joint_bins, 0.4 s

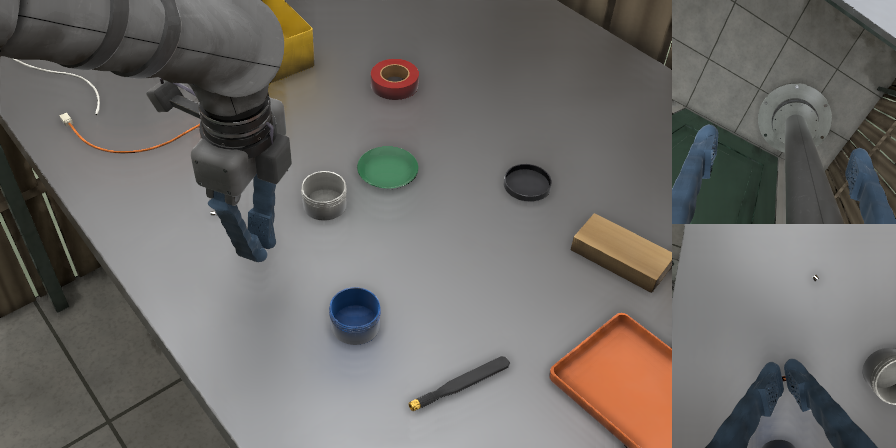R joints 113 -21 147 79 35 61 57, 615 -254 39, 0 0 -100, 96 -28 0, 3. L joints 113 19 -84 117 -101 112 -141, 340 1 284, 0 0 -100, -39 -92 0, 124. Camera 44 -453 713, 66 13 -74, 16 -99 -3

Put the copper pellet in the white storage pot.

131 127 127 129 126 132 127 9 128 128 128 128 128 128 128 255
